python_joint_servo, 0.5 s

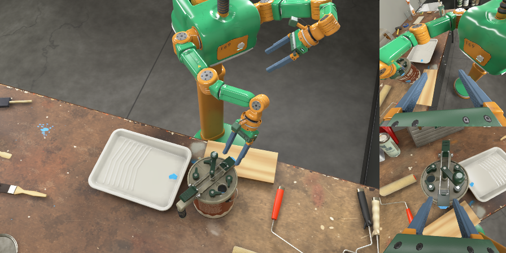R joints 94 6 -82 40 -129 105 105, 516 -207 252, 20 -53 -82, -97 -24 -8, 51. L joints 118 39 -85 75 -28 96 -66, 316 47 421, -31 -68 -67, -87 48 -9, 80. Torso joints 935. Camera 1051 -520 1492, -49 16 -85, 42 90 -7
right.servo_j([1.645, 0.097, -1.427, 0.702, -2.248, 1.832, 1.827])
right.gripper.move(0.051)
left.servo_j([2.053, 0.678, -1.491, 1.310, -0.485, 1.674, -1.160])
left.gripper.move(0.080)
torso.move(0.935)

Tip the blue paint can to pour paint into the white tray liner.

right.servo_j([1.642, 0.120, -1.425, 0.740, -2.246, 1.843, 1.838])
